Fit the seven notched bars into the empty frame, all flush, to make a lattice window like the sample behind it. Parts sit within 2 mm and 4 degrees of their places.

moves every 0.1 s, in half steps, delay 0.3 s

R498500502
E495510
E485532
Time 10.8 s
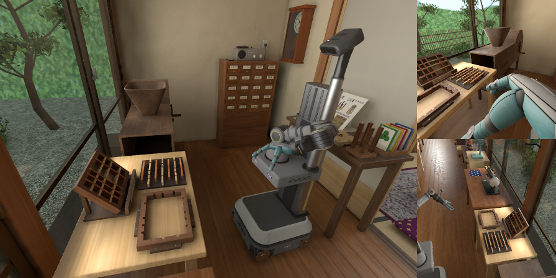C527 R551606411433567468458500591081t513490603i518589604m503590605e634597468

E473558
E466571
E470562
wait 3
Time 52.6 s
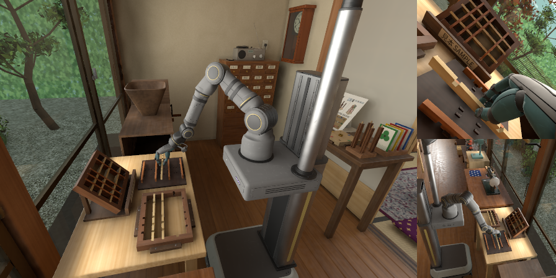C527 R441647464486599497402486486006t513531605i518549605m503549606e507534467

R522496440504588497500
R524498440504590497500
R522498438502590498500e496502370
R524500436500590498500e499510396
R522500436500590498500e497516427
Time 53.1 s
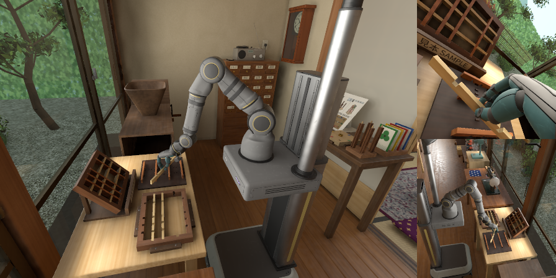C527 R445645452489599505408487537006t513531605i518549605m503549606e501528443

R524502436499590496500
R524502436499590496500
R525502436497592496500
R524502438497592496500
R524502438497590496500
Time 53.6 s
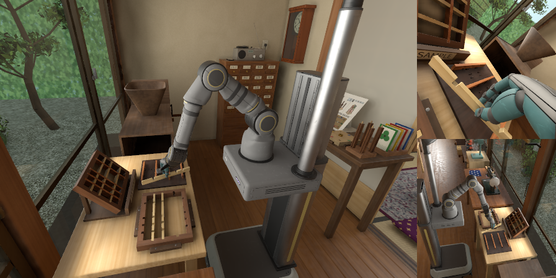C527 R451645437496599511459488590006t513531605i518549605m503549606e500531421

R524500438497590496500
R524500438498590498500
R522500440496590499500
R523500442496588499500e473546516
R523500442496588499500e473544536
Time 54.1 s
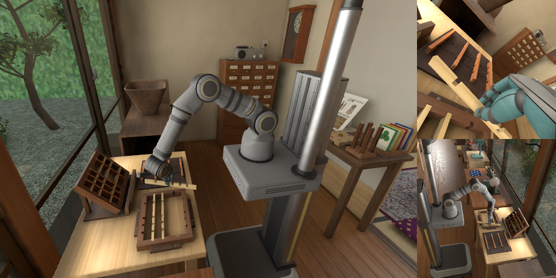C527 R457645422505599509527490596006t513531605i518549605m503549606e494541418

R523502442498588500500e471548549
R523504442498590500500e475546556
R524506440498586500500e479542557
R524512440498572500500e483540548
R522520440498552500500e488538533
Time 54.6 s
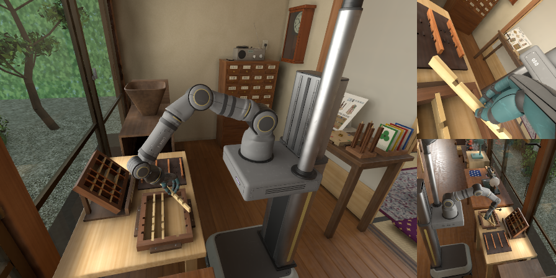C527 R462645409509600502582492557006t513531605i518549605m503549606e488551425

R516526458498530500500e490538519
R510528478e494530511
Re495520505
R502508500
hold
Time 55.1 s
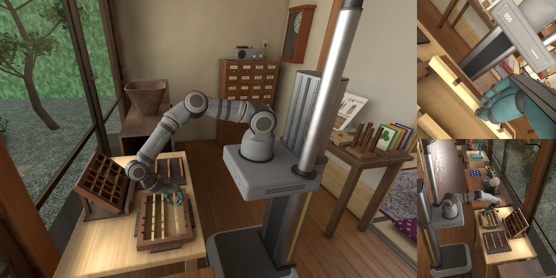C527 R467650397508600498597492522006t513531605i518549605m503549606e485560432

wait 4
R498500502
hold
hold
hold
R498500502
R497500505500500502500e500504512
Re499508515
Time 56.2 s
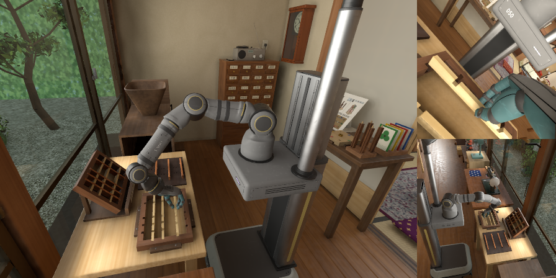C527 R467651397508600497597492522006t513531605i518549605m503549606e485561433

R498502502
R498504502498500500500
R498506502e498512511
R500506502e498512511
R500506502e498514509
R500506500502500502500e498510502
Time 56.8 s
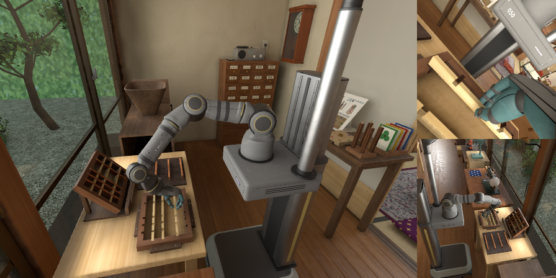C527 R466652398507600497597493522006t513531605i518549605m503549606e484562435

R500504500504500501500
hold
R500500500
hold
hold
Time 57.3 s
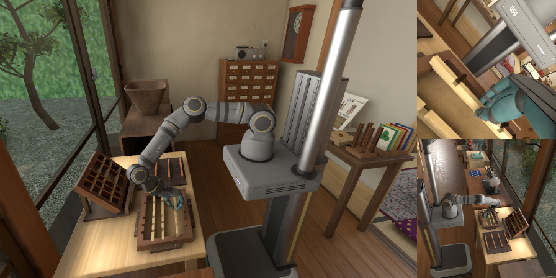C527 R466653398507600498597494522006t513531605i518549605m503549606e484565436

R500506500
R500512500
R500518500
R500518500
R500516500
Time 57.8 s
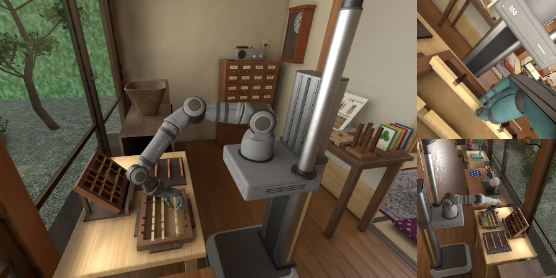C527 R466654398507600499597494522006t513531605i518549605m503549606e484565435

R500512502
R500508502
hold
hold
hold
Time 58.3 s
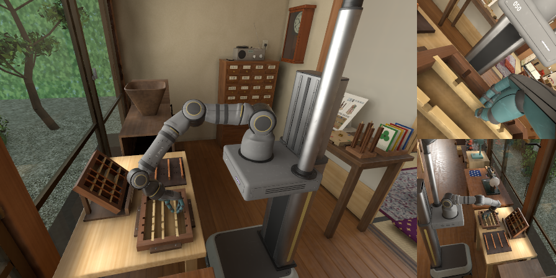C527 R466657398507600499597494522006t513531605i518549605m503549606e484568434

Rt500502500i500499500
Rt500501500
Rt500499500i500501500m500501500
Rt500499500i500502500m500502500
Rt500498500i500503500m500503500
Rt500497500i500503500m500503500
Rt500495500
Rt500497500i500501500
Rt500498499
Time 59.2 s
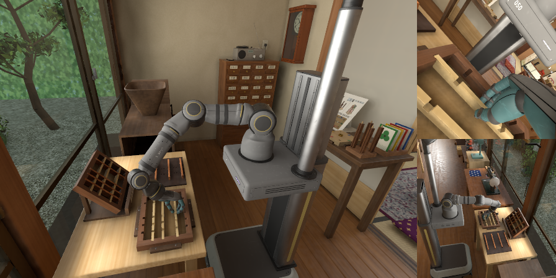C527 R466658398507600499597494522009t512530605i518551605m503551605e484568434

hold
R500496500
R500486500
R500472502
R499456516
R497448537
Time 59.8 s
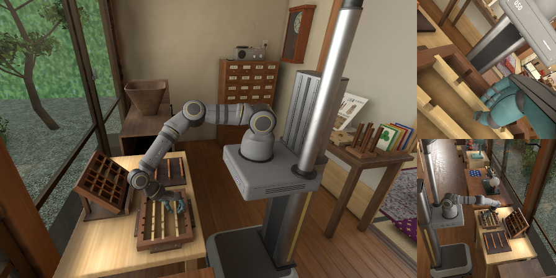C527 R466658398507600499597494522014t512526604i518553605m503553606e484568434

R497454572502500498500
R496468601
R495484624503502495500
R495492632
R495498634503502495500
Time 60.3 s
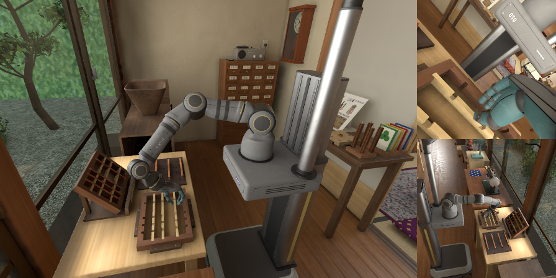C527 R466648406507600499597493522015t512526604i518553605m503553606e486559443

R495498634503500495500
R495500634503502495500
R495500634503502495500
R495502632503502495500
R496504629503500495500
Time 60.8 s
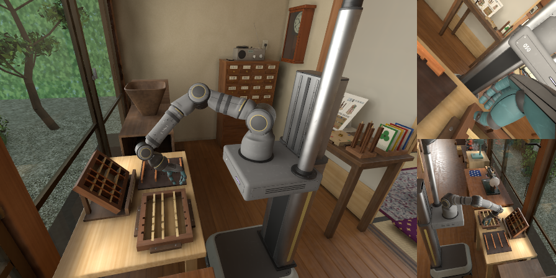C527 R465647432510600500597490521015t512526604i518553605m503553606e489556455

R496510619
R497516603
R498524568502500500500
R497524535
R499518513
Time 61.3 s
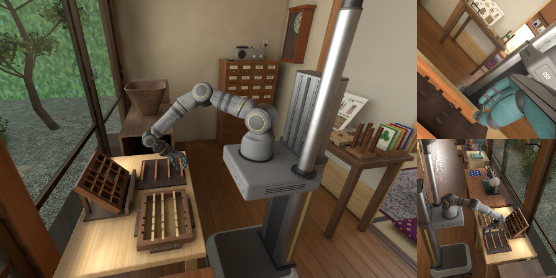C527 R464648464513599502597486520015t512526604i518553605m503553606e494558466

hold
R500502500
hold
hold
hold
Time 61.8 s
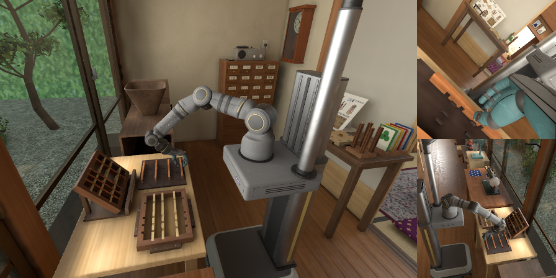C527 R464652471514599502597486520015t512526604i518553605m503553606e493561467

hold
R500500498
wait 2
R498502500
R496508503
R495514503
R496518503
R498518500
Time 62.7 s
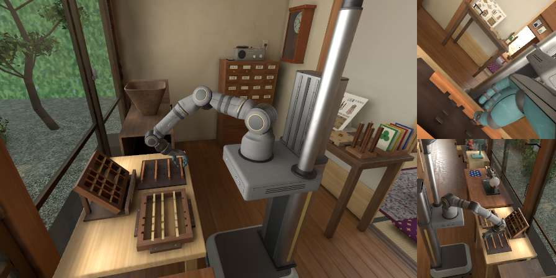C527 R464652471514599503597486520015t512526604i518553605m503553606e493561467

R500516500
R500510500
hold
hold
hold
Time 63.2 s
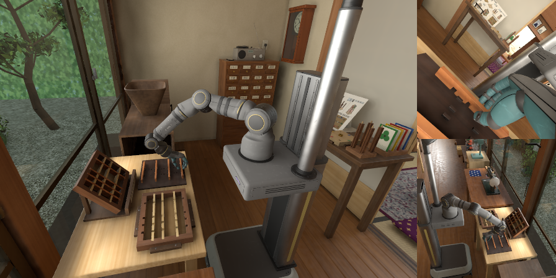C527 R463656471514599503597486519015t512526604i518553605m503553606e492564466

Rt500502500i500497500m500497500
Rt500504500i500495500m500494500
Rt500504500i500494500
Rt500504501i500494500m500494500
Rt500504501i500494500m500494500
Rt500501499i500498499m501499499
hold
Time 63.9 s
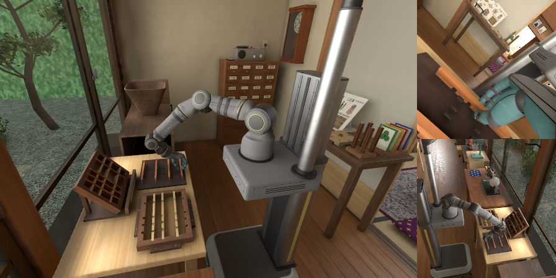C527 R463657471514599503597486520008t512528604i518549606m503549606e492565466

R500496500
R500488500
R500476500t501501500
R500468500
R500464500
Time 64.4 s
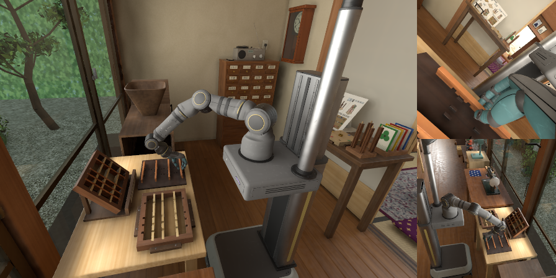C527 R463656471514599503597486520006t512528604i518547605m504547605e493564466

R500468500t500502500
R500480500
hold
Ri499500500
hold
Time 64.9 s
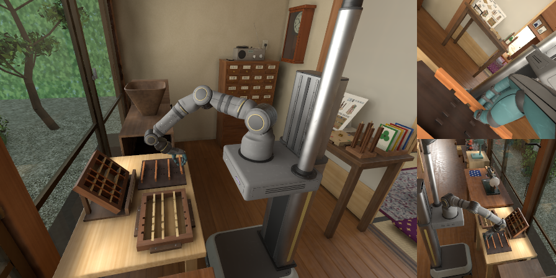C527 R463650471513599502597486520006t513528605i518547605m504547605e494559467

hold
R498490492i500499500
R500482480500498500500
R498478451500488502500
R499480425500474502500
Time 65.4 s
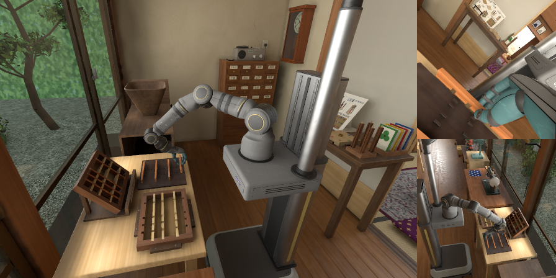C527 R463649471514599503597486520006t513528605i517547605m504547605e494559467

R499486396499452506500
R498492380498436509500
R500496371496428509500
R500498371496426509500
R500500373493424507500
